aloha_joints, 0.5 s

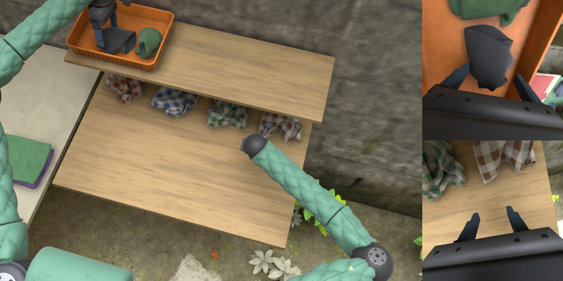R joints 81 55 -91 112 60 -71 62, 806 -265 94, 42 0 -91, 0 -100 0, 59. L joints 108 35 -100 62 113 -108 -62, 934 321 398, -24 -7 -97, -97 1 24, 99. Torso joints 648. Base. Camera -19 -317 1705, 45 12 -89, 28 -96 1
[1.887, 0.616, -1.741, 1.086, 1.971, -1.876, -1.074, 0.90, 1.419, 0.956, -1.589, 1.950, 1.042, -1.245, 1.084, 0.54, 0.648, 0.000, 0.000, 0.000]

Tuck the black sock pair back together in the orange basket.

[1.877, 0.613, -1.739, 1.082, 1.965, -1.871, -1.076, 0.79, 1.419, 0.956, -1.589, 1.950, 1.042, -1.245, 1.084, 0.54, 0.648, 0.000, 0.000, 0.000]
